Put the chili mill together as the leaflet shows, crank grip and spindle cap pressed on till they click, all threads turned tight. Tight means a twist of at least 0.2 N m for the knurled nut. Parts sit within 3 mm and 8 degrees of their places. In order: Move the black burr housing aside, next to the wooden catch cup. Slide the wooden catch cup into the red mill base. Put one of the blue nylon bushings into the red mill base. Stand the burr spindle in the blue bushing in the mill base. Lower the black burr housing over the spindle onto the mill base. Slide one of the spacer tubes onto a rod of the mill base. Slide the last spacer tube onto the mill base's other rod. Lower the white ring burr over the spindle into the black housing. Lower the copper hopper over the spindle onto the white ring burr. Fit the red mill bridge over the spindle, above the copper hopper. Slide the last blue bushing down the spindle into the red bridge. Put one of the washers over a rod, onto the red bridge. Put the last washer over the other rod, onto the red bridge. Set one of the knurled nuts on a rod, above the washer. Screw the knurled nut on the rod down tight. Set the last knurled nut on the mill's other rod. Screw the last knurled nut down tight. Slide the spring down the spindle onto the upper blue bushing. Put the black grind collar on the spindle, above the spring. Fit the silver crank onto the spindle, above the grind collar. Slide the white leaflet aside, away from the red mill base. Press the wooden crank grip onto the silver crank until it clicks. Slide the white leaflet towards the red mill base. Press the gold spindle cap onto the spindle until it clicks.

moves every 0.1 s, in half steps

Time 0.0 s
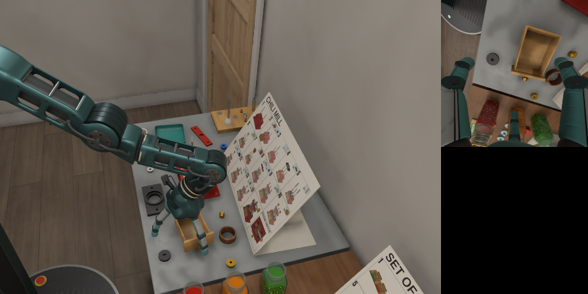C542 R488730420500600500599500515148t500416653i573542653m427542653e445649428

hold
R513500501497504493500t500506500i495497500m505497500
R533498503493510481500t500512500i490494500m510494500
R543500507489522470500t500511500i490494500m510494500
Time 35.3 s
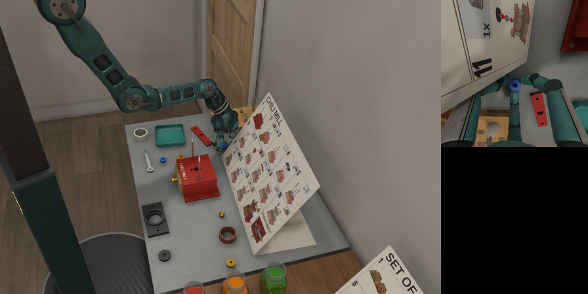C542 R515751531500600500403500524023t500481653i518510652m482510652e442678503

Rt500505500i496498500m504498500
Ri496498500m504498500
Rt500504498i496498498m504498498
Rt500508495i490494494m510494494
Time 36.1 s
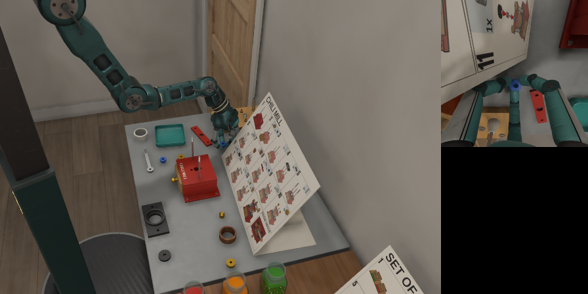C542 R514748532499600500403499524016t500485652i515509652m486508652e442678503

R483434523501508508500
R473418519500512511500
R468412482496514517500
R464414439492514518500
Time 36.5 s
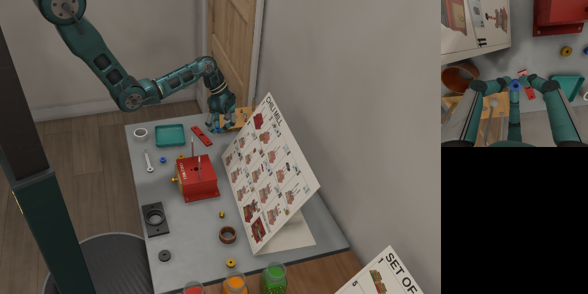C542 R508731531491600499406492533016t500485652i515509652m486508652e441678503

R466422410493510515500
R466428397495506510500
R467424399497500499500
R468422403501500487500
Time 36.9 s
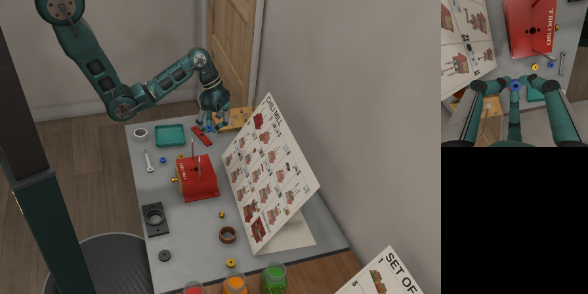C542 R501715511489599498407491536016t500485652i515509652m486508652e436681496

R476442402504514471500
R483472404505530462500
R481532422504540475500
R478584440501542497500
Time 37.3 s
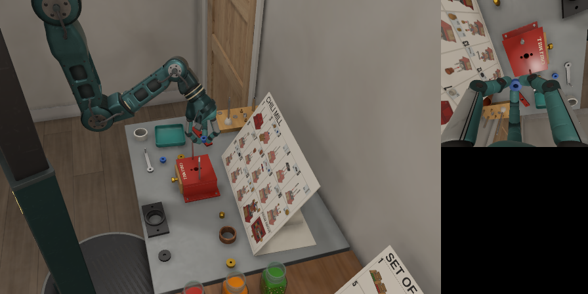C542 R497714493508600502417506556016t500485652i515509652m486508652e421685488

R475602460500534511500
R472594476499526513500
R479572489497516510500
R485550495498508505500
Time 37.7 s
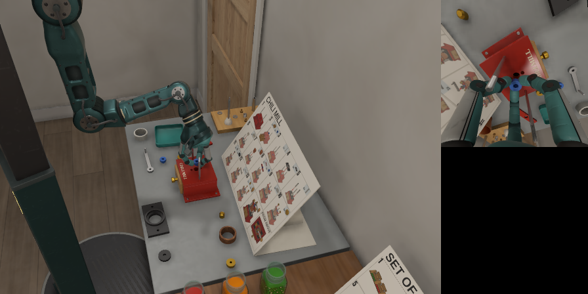C542 R493732488501600500427500569016t500485652i515509652m486508652e416685486

R492524496
hold
hold
R503500501m515493492
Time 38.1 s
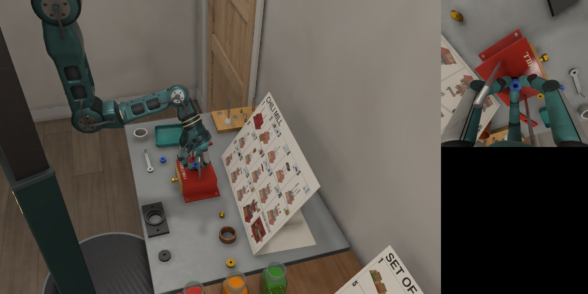C542 R492734488500600500428500569016t500485652i515509652m486508652e415685486

Ri483491490m515493492
Rm515493492
Rm515493492
Ri484491491m515493492
Rm515493492
Rm515493492
Rm515493492
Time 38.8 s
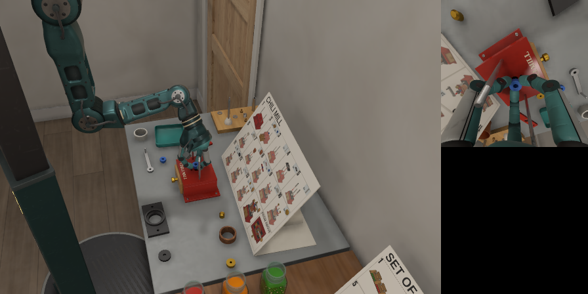C542 R492734488500600500428500569016t500485652i515509652m486508652e415685486

R500504500498500501500m515493492
R501508497m515493492
R501510497m515493492
R500508500m515493492
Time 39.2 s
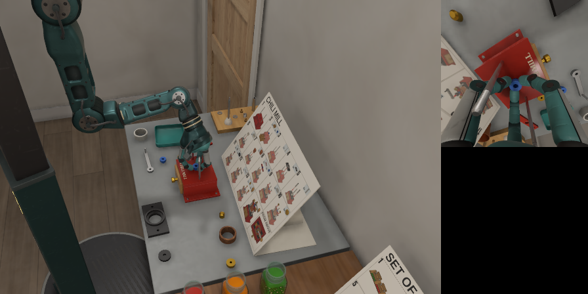C542 R492736487500600499428501569016t500485652i515509652m486508652e415685486

R500506500m515493492
Rm515493492
Rt500511495m515493492
R500502500501500502500m515493492
Rm515493492
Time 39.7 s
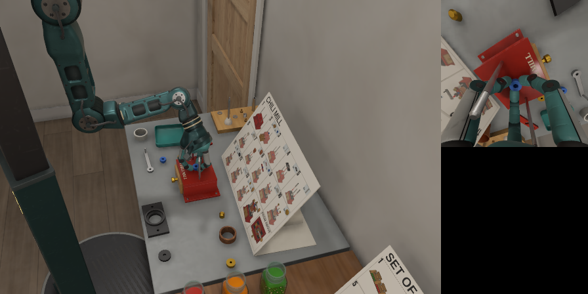C542 R492736488500600499428500569016t500485652i515509652m486508652e415685486

Rm515493492
Rm516494492
Rm516494492
Rm516494492
Rm516494492
Rt500508496i487493493m512495494
Rt500503499i496498498m504498498
Rt500499500i501500500m499500500
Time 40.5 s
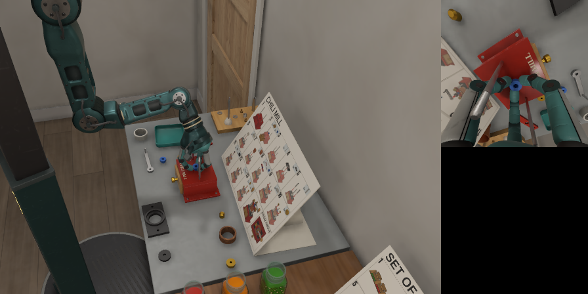C542 R492736488500600499428500569017t500485652i516509652m485509652e416685486

Rt500499500
Rt500498500i501501500m499501500
Rt500497500i502501500m498501500
Rt500493500i504503500m495503500
Rt500492500i505503500m494503500
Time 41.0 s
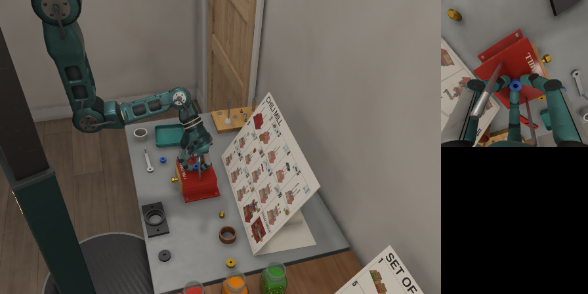C542 R492736488499600499428500569023t500481652i518510652m483510652e416685486

Rt500492501i505503501m494503501
Ri505503501m495503501
R500498500t500498501i502501501m498501501
R502480499t500503499i495497498m504497499
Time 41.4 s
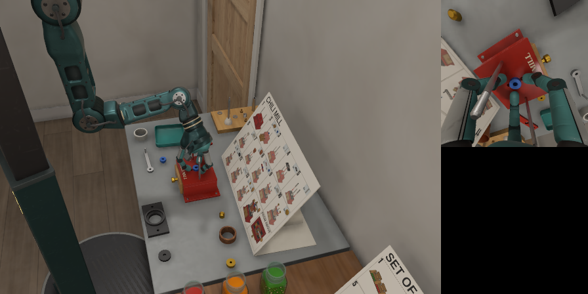C542 R492736488499600499428500569035t500474652i523513652m478513652e416685486

R505458502t500510497i487493495m512493495
R514434510497496499500t500513495i483490492m516491492
R525420521498488501500t500497501i503502502m497502502
R543420546499476503500t500493503
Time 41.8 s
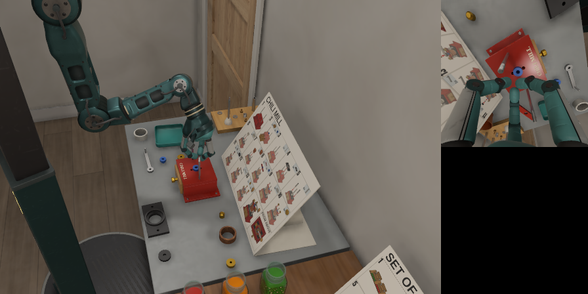C542 R495723490500600498425501566010t500484649i510506648m489506647e420685488

R557434573501464502500
R562454592501456502500
R562470603501454502500
R558482609501454502500
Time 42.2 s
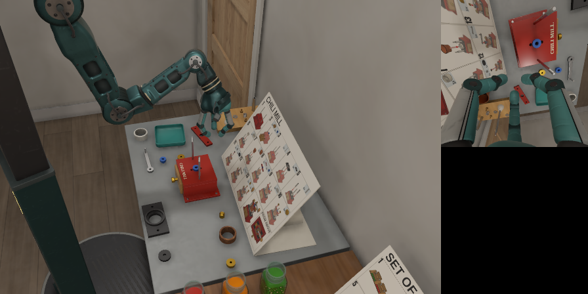C542 R508713508499600498409500541030t500477652i520511652m480512652e436682495

R551488613500454500500
R542492619502454499500
R535494622504456499500
R527496622504458499500
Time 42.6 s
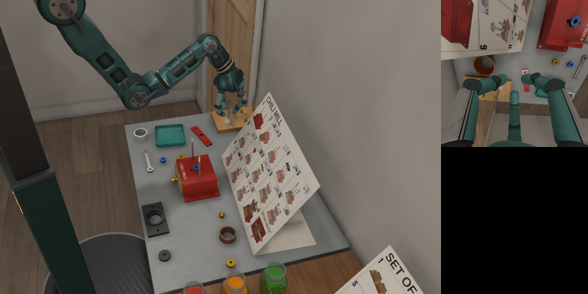C542 R517710533499600497400499508030t500477652i520512652m480512652e447676505

R520498621504460499500
R509502616504462499500
R503508606504466499500
R499520573504476499500
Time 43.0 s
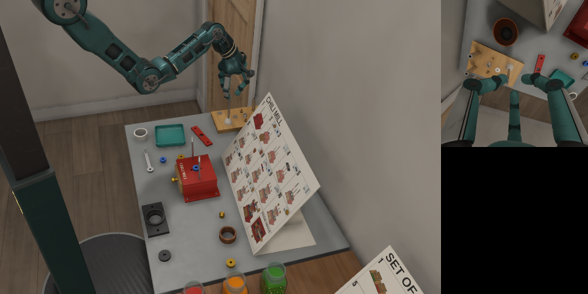C542 R520711558500600498402499480030t500477652i520512652m480512652e452669516

R498528539504488499500
R499522513
hold
hold
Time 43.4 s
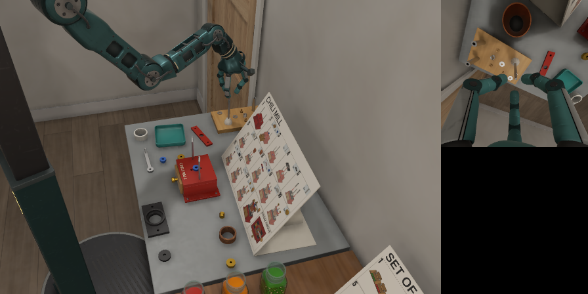C542 R519715564500600500403500474030t500477652i520512652m480512652e452669518

hold
hold
hold
hold
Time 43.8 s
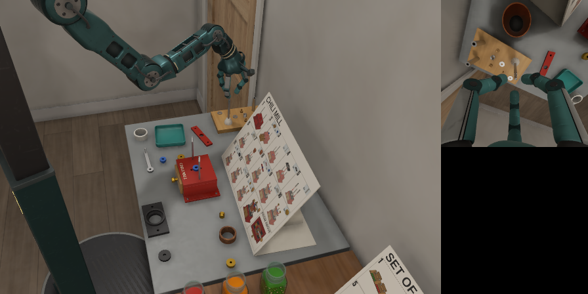C542 R519715563500600500403500474030t500477652i520512652m480512652e452669518

R497522499t500502500i499499500m501499500
R497546499t500504499i495497498m505497498
R497568499t500502500i498499500m502499500
R500578500t500502499i498499499m503499499
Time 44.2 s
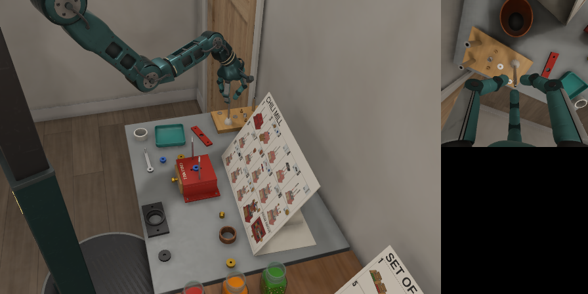C542 R519723563500600500403500475024t500479652i517510651m483510652e451670517

R500580500t500506498i493496497m507496497
R500570500t500501500i499500500m501500500
R500554500t500504499i495497498m505497498
R500540500t500498501i503502502m497502502
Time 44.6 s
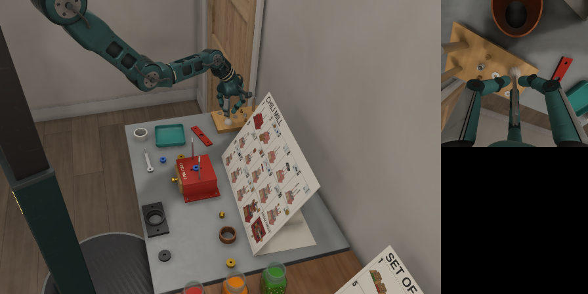C542 R519738563500600500403500475017t500482651i514508650m486508651e452669518

R500522500t500502499i498499499m502499499
Rt500498501i503502502m497502502
Rt500498501
hold
Rt500501501i499500501m501499501
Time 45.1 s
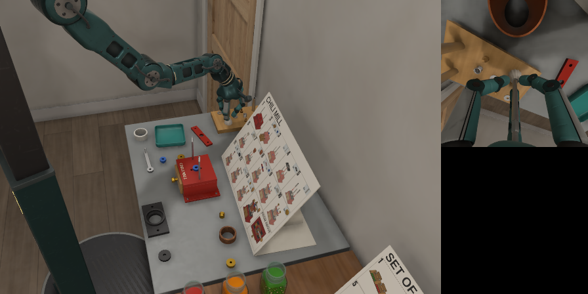C542 R519741563500600500403500475021t500481652i516509652m484509652e452669518

Rt500504500i497498500m504498500
Rt500505500i496498500
Rt500505500i496498500m505497500
Rt500504500i496498500m504498500
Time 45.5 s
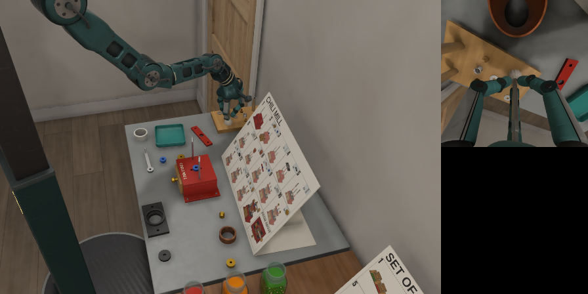C542 R519741563500600500403500475012t500486652i513507652m488507652e452669518

Rt500505500i496498500m504497500
Rt500505500i496497500m505497500
Rt500502500i499500500m505497500
Rt500504498i495497497m505497497
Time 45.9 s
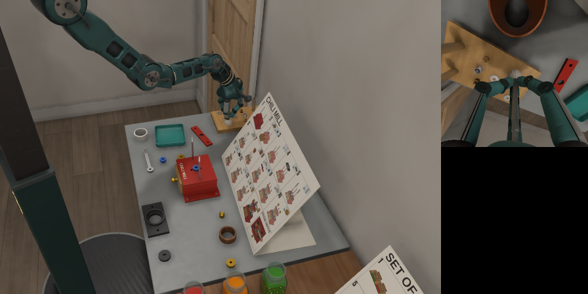C542 R519741563500600500403500475005t500490653i511506653m491505654e452669518

Rt500512493i484491490m515492489
Rt500516491i480488486m519489486
Rt500514492i481489487m518490487
R500496500
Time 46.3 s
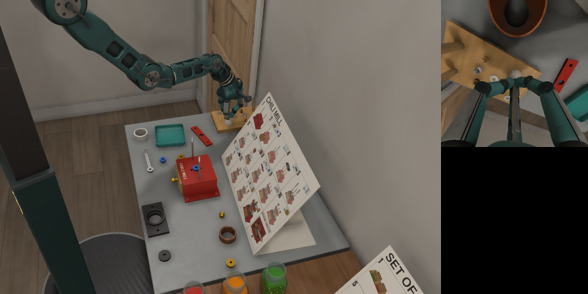C542 R519741563500600500403500475002t500491652i509505652m493504652e452669518

R500482500t500514492i481489487
R498470494m518490487
R489470476500506500500t500515491i480488486m519489486
R476478453499512503500t500516490i479487485m520489485
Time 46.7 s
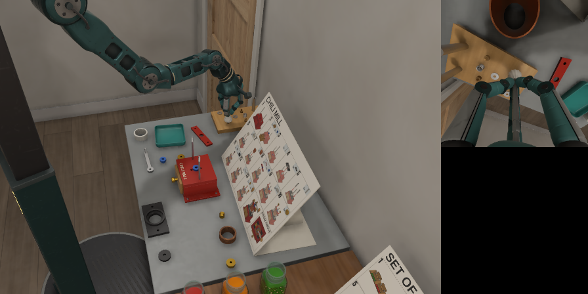C542 R518736561500600500403500476002t500491652i509505652m493504652e450671516

R464486432499516503500t500518489i476486482m522487483
R457492420499520503500t500519488i474485480m524486481
R451496420499520503500
R454500430498520501500
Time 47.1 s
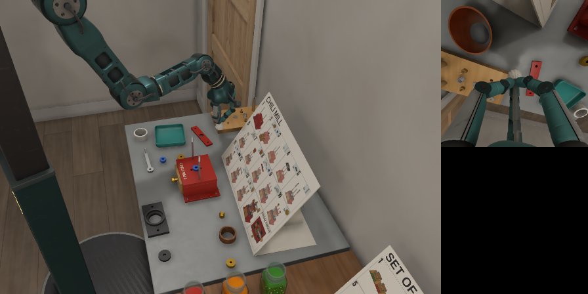C542 R509734545499600500401499489001t500491652i509505652m493504652e439679505

R466506449498514501500
R477510468499508503500
R488508485499504503500
R496502495498502501500
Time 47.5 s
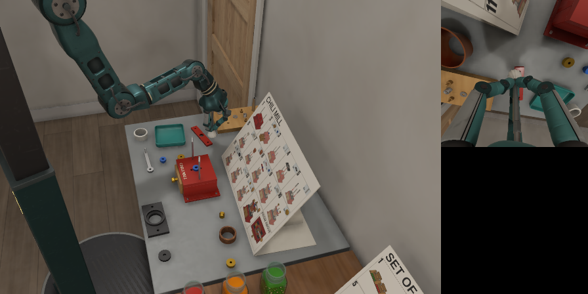C542 R504736537498600499400498497001t500491652i509505652m493504652e433682500

R500500500
hold
B499500500
B491500500
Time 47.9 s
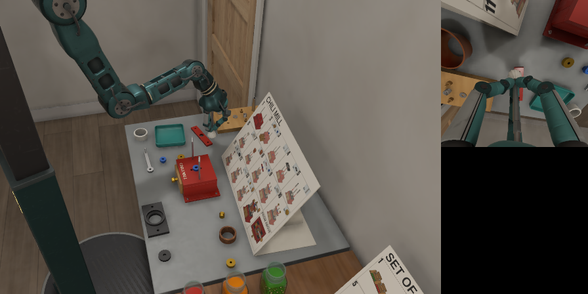C542 R504736537498600499400498497001t500491652i509505652m493504652e433682500

B476500500
B461500500
B453500500
B452500500
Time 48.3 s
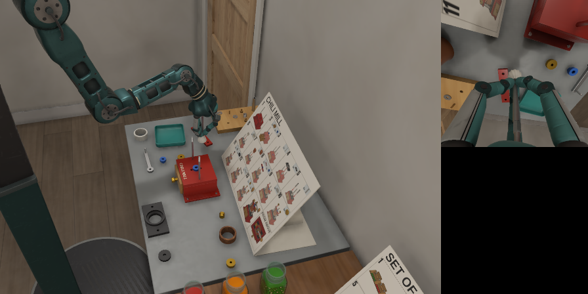C542 R493736529498600499400498497001t500491652i509505652m493504652e422681491

B460500499
B475500499
hold
hold
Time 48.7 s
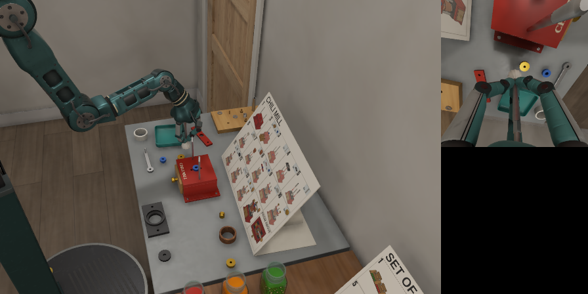C542 R482735521499600499400499497001t500491652i509505652m493504652e412682484

hold
hold
hold
R501464497
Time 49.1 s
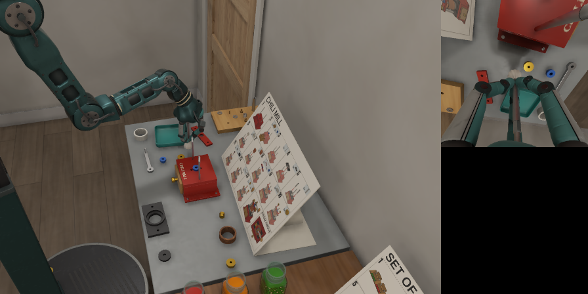C542 R483736522498600499400498497001t500491652i509505652m493504652e412682485

R513434501499502498500
R520410501497506499500
R518396496498508501500
R513386478498514501500
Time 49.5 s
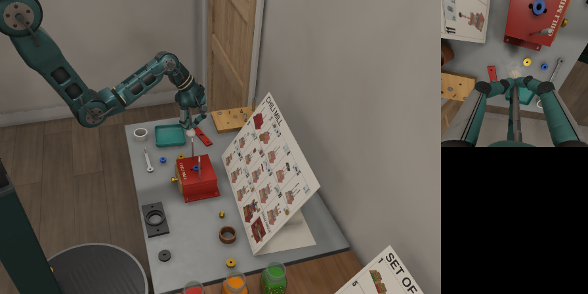C542 R486718522499600498400499501001t500491652i509505652m493504652e417680487

R508388459498524501500
R509406433501540502500
R514432412501556504500i475484480m524487481
R520474399501566502500i475484480m524487481
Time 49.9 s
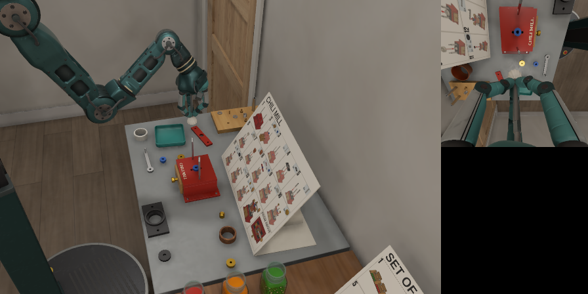C542 R488698508498600499404498529001t500491652i509505652m493504652e424677488

R523514397499570498500t501519488i475484480m524487481
R518558412497558499500t501519488i475484480m524488481
R514586435497542497500t501519488i475484480m524488481
R503596463497524497500t501519488i475484480m524488481
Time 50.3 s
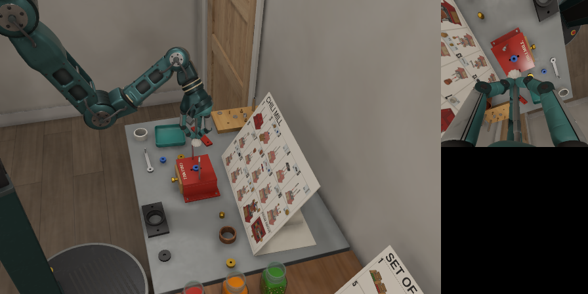C542 R493708490499600500424499565001t500491652i509505652m493504652e424678482

R496592482499512498500i475484480m524488482
R493574494i475484480m524488482
R497550499t501519489i475484480m524488482
R498524501t501519489i475484480m524488482
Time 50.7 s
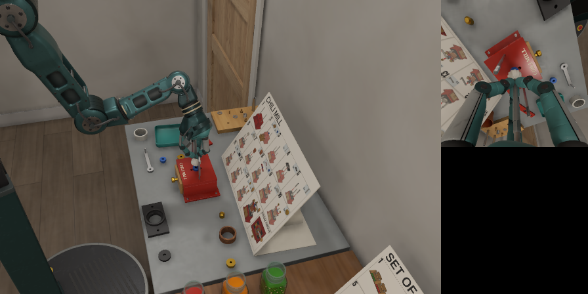C542 R492724488500600500428500569001t500491652i509505652m493504652e418680479

Rt501519489i475484480m524488482
Rt501519488i475484480m524488482
Rt501519488i475484480m524488482
R500500500t501519488i475484480m524488482
Rt501519488i475484480m524488482
Rt501519488i475484480m524488482
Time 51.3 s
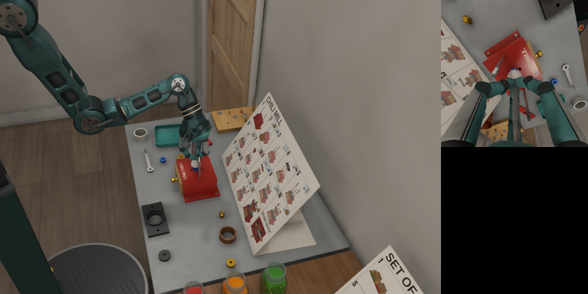C542 R492725488500600500428500569001t500491652i509505652m493504652e418681479

Rt501519488i475484480m524488482
Rt501519488i475484480m524488482
Rt501519488i475484480m524488482
Rt501519488i475484480m524488482
R503502501501500502500t501519488i475484480m524488482
R503504501501500504500t501519488i475484480m524488482
R502506499t501519488i475484480m524488482
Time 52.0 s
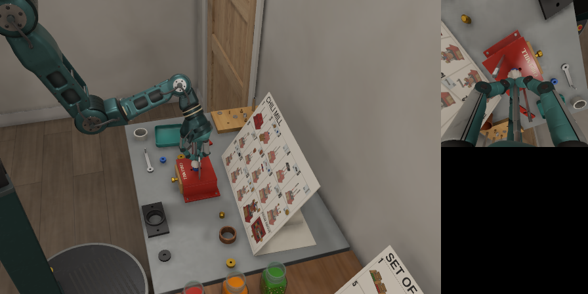C542 R492725488498600500428499569001t500491652i509505652m493504652e419680480

R500508500t501519488i475484480m524488482
R500510500t501519488i475484480m524488482
R500512500t501519488i475484480m524489482
R500508500t501519488i475484480m524489482
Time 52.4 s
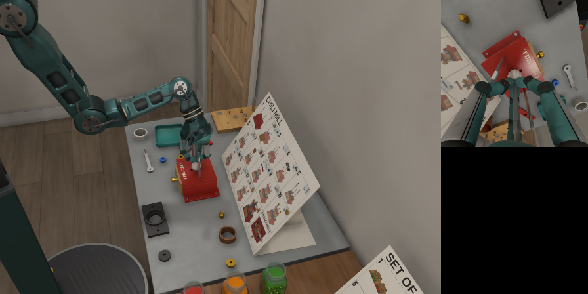C542 R492728488498600500428499569001t500491652i509505652m493504652e419680479

Rt501519488i475484480m524489482
Rt501519488i475484480m524489482
Rt501519488i475484480m524489482
Rt501519488i475484480m524489482
Rt501519488i475484479m524489482
Rt501519488i475484479m524489482
Rt501519488i475484480m524489482
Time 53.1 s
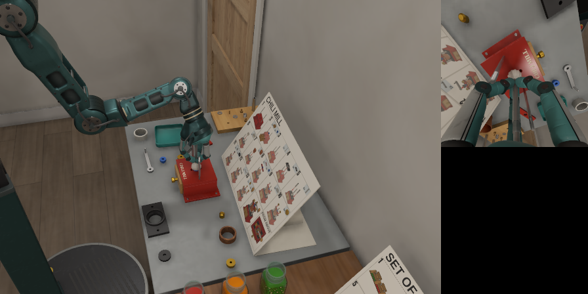C542 R492728488498600500428499569001t500491652i509505652m493504652e419680479

Rt501519488i475484480m524489482
Rt501519488i475484480m525489482
Rt501514491i481487486m519491487
Rt500505497i493495496m507497496
Rt500499500i501500500m499500500
Rt500499500
Rt500499500i501501500m499501500
Rt500498499i501501499m499501499
Rt500495500i505503500m494503500
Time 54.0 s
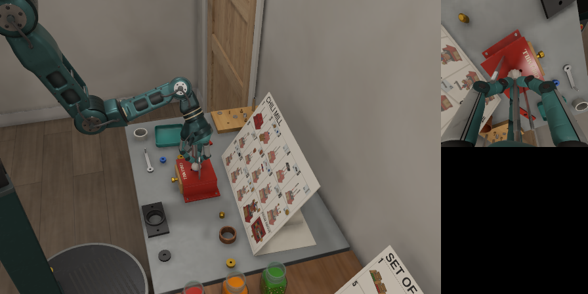C542 R492728488498600500428499569007t500488652i512507652m491505652e419680479

Rt500488500i510506500m489506500
Rt500484501i514508501m485508501
Rt500482500i515509500m484509500
Rt500483500i516509500m484509500
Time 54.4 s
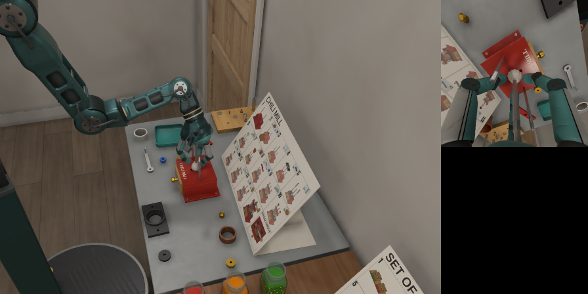C542 R492728488498600500428499569039t500472652i525514652m477513652e419680479

Rt500484500i514508500m485509500
hold
hold
hold
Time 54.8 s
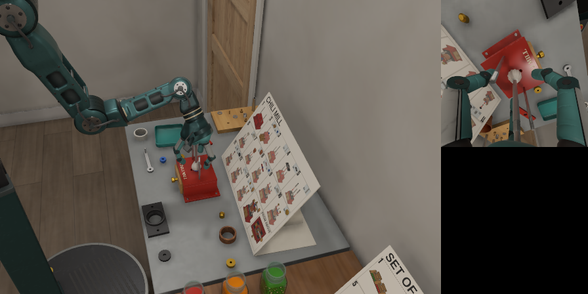C542 R492728488498600500428499569071t500456652i538522652m462522652e419680479

hold
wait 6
R500496500
R500472500
R500444500
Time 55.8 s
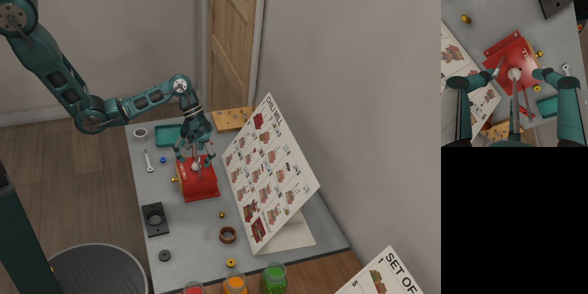C542 R492724488498600500428499569072t500456652i538522652m462522652e419680479

R500426500
R500422500
R500422500
R501422497
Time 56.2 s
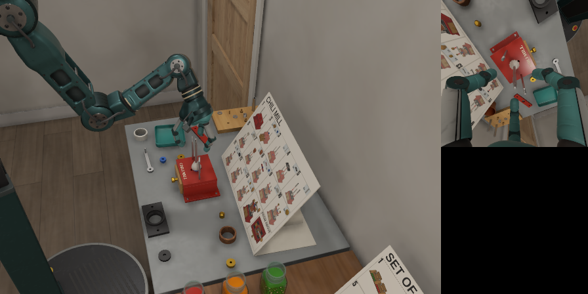C542 R492707488499600500428499569072t500456652i538522652m462522652e423679481

R498426477498498501500
R493438453496498500500
R480482424496498501500
R469528405496496501500
